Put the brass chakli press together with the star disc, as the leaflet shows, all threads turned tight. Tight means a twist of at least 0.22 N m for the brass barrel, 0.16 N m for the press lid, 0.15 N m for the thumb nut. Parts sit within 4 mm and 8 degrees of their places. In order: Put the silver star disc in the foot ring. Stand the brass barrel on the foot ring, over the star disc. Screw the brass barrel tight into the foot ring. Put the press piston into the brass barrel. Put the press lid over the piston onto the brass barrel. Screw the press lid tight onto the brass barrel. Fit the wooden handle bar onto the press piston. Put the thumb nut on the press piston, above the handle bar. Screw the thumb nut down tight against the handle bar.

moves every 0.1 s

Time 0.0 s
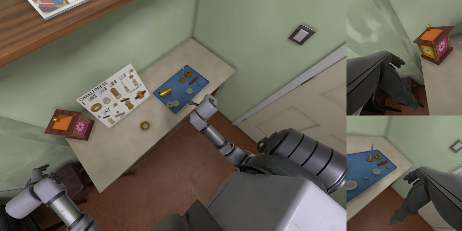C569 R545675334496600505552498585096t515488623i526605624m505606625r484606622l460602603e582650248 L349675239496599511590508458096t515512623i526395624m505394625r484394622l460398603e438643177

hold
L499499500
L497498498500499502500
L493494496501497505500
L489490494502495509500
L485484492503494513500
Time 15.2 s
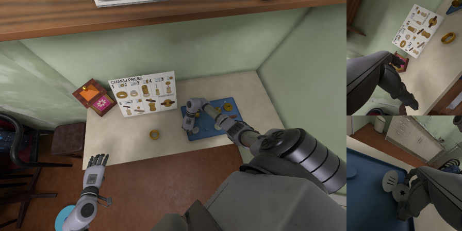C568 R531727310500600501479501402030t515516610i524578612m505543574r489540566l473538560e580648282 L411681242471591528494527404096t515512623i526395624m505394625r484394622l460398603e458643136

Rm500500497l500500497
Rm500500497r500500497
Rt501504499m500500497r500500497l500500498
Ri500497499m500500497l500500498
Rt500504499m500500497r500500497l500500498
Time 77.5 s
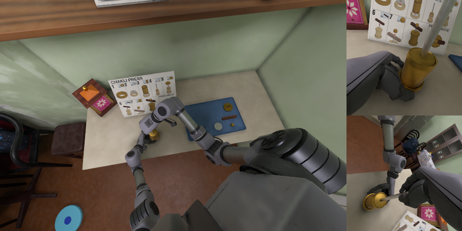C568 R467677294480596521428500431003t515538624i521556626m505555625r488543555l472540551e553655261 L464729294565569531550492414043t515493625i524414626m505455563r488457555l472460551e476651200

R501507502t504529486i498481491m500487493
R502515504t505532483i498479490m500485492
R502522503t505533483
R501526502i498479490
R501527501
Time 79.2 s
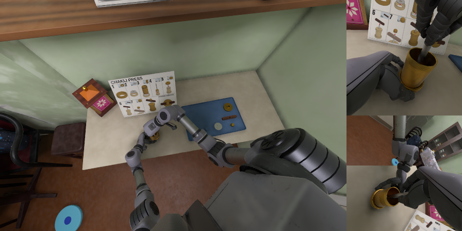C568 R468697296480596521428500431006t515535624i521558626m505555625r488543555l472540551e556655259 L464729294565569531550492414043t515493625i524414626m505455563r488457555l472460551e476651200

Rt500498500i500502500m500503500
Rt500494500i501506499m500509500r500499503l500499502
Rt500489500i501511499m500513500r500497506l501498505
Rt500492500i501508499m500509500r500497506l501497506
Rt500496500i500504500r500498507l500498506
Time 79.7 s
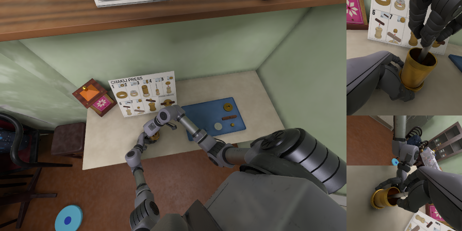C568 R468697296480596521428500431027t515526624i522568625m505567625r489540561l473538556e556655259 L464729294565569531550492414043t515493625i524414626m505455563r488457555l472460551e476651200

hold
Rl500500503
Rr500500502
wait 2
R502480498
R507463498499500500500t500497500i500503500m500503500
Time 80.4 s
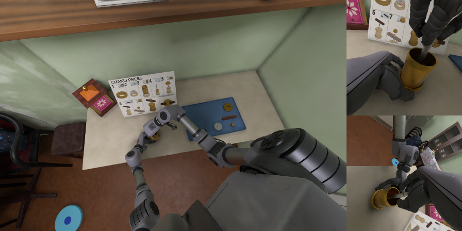C568 R468694296480596521428500431027t515526624i522567625m505567625r489540566l473537560e557655259 L464729294565569531550492414043t515493625i524414626m505455563r488457555l472460551e476651200

R523468507496500502500t500494500i501506500m500506500
R540484516492501504500t500491500i501509500m500509500
R551494520491503504500t500489500i501511500m500511500
R552499521492505503500t500489500i501511500m500511500
R552502522493506502500t500488500i501511500m500512500
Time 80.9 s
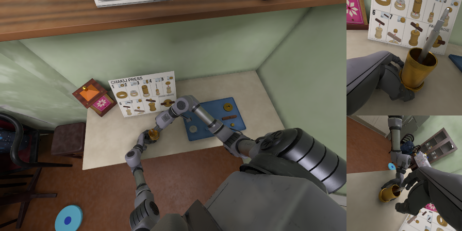C568 R488685303475596511426488434051t515514624i523580625m505580625r489540566l473537560e579652272 L464729294565570531550492414043t515493625i524415626m505455563r488457555l472460551e476651200

R552503522494508501500t500488500i501511500m500511500
R552504521495510500500t500488500i501511500m500511500
R551504521497511500500t500489500i501510500m500510500
R551505521497513499500t500493500
R550506520497513499500
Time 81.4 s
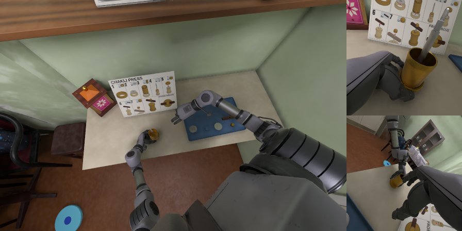C568 R516686314476597507415483451084t515497624i525596625m505596625r489540566l473537560e609636281 L464729294565569531550492414043t514493625i524415626m505455563r488457555l472460551e476651200

R550507520498514499500
R549508520498515498500
R549510520498516498500
R549511520498516498500
R548512519497516498500
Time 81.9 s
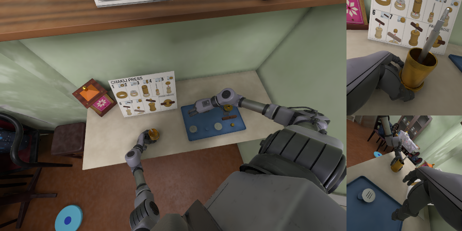C568 R542691326481598508404483477086t515496624i525597625m505597625r489540566l473537560e629614285 L464729294565569531550492414043t514493625i524415626m505455563r488457555l472460551e476651200

R549513520497516497500
R549514520497516497500
R548515520497517498500
R547516519497517498500
R547517519496517498500
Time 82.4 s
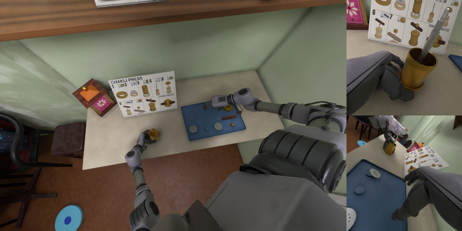C568 R569699337488599506401487509086t515496624i525597625m505597625r489540566l473537560e635604285 L464729294565569531550492414043t514493625i524415626m505455563r488457555l472460551e476651200

R546518518496517498500
R545519518497517497500
R545519519498517496500
R545519519497516496500
R542518517498515496500
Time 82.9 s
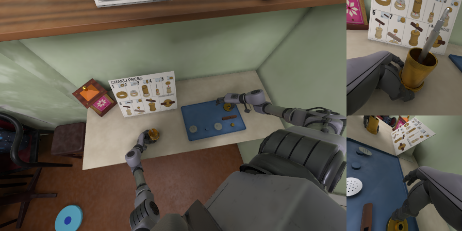C568 R595709348494600502409494540086t515496624i525597625m505597625r489540566l473537560e633610281 L464729294565570531550492414043t514493625i524415626m505455563r488457555l472460551e476651200

R537517516498514496500
R530514513498512497500
R522510509499508497500
R512506504499504498500
hold
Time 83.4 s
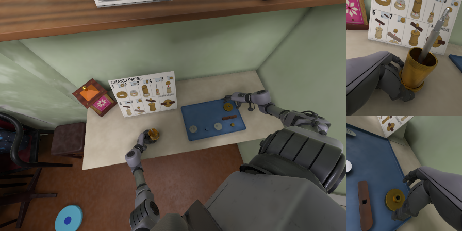C568 R609715354499600500418500557086t515496624i525597625m505597625r489540566l473537560e628617282 L464729294565570531550492414043t514493625i524415626m505455563r488457555l472460551e476651200

R500500500
hold
hold
hold
R501510501501500499500
R501520502
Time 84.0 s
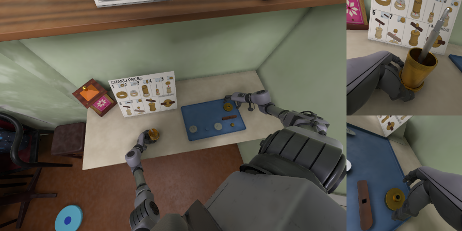C568 R610717354500600500418500557086t515496624i525597625m505597625r489540566l473537560e627619282 L464729294565570531550492414043t514493625i524415626m505455563r488457555l472460551e476651200

R499522500
R500516500
R501513500
R500511500
hold
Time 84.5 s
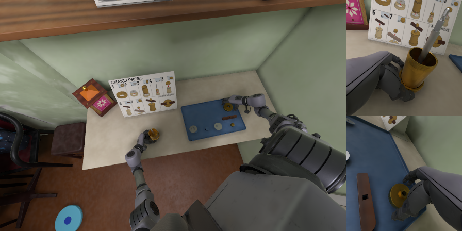C568 R609726354500600500418500557086t515496624i525597625m505597625r489540566l473537560e618628283 L464729294565570531550492414043t514493625i524415626m505455563r488457555l472460551e476651200

R501502500
hold
R500500500t500505500i500496500m500497500 Lt504477498
Rt500508500i499492500m500493500
Rt500511500i499489500m500490500
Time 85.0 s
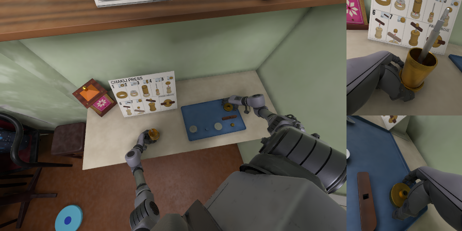C568 R609726354500600500418500557078t515500624i525593625m505594625r489540566l473537560e617629283 L464729294565570531550492414043t515493625i524415626m505455563r488457555l472460551e476651200

Rt500511500i499494500m500489500
Rt500506500i499494500m500495500
Rt500500501i500499500m500499500
Rt500508500i500495500m500497499r500500499l500500499
Rt501517499i499492500m500493499r500500497l500500498
Rt501523498i499489500m500490499l500500497
Rr500500497
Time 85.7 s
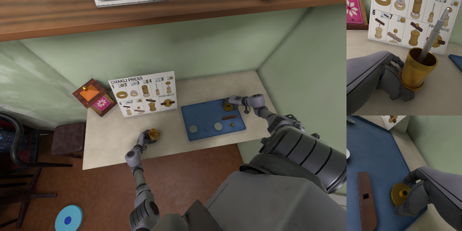C568 R610726354501600500418500557064t515508624i524587625m505586625r489540564l473537558e617629283 L464729294565570531550492414043t515493625i524415626m505455563r488457555l472460551e476651200

Rt501522498i499488500m500489499r500500497l500500498
Rl500500498
Rt502522498r500500497l500500498
hold
Rr500501497l500501498
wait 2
